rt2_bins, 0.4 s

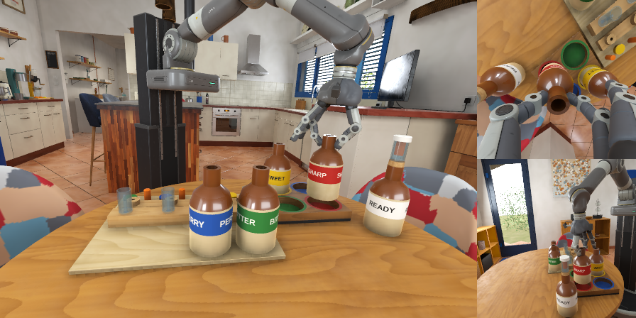R 748 -5 236, -6 0 -100, -99 -9 6, 29, tips 0 -26 175, 30 98 176, 0 26 178, -30 98 176. Camera 936 -707 348, -58 77 -26, 79 61 5

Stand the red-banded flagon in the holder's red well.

0 133 135 122 128 128 128 231 128 128 128 128 128 128 128 128 128 128 128 128
